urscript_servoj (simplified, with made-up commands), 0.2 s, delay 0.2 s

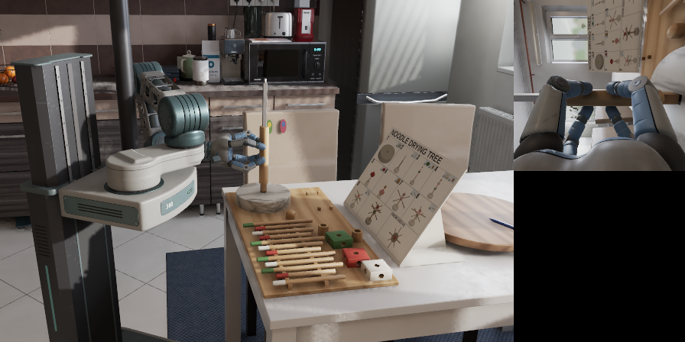R joints -63 -83 67 140 70 32 -12, 264 389 939, 95 31 1, -22 67 -71, 39, tips 0 -29 156, 29 0 156, 0 29 156, -29 0 156. Torso joints 583. Base. Camera 816 -1087 1439, -34 88 -34, 93 36 1
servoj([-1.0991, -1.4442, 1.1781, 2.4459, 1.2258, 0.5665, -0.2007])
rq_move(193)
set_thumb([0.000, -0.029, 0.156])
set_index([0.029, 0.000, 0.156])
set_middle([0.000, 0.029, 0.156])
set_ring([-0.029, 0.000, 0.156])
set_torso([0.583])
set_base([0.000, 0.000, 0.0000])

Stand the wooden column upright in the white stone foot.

servoj([-1.0985, -1.4491, 1.2128, 2.4224, 1.2149, 0.5604, -0.1857])
rq_move(217)
set_thumb([0.000, -0.007, 0.146])
set_index([-0.007, 0.000, 0.135])
set_middle([0.000, -0.007, 0.135])
set_ring([0.008, 0.000, 0.134])
set_base([0.000, 0.000, -0.0002])
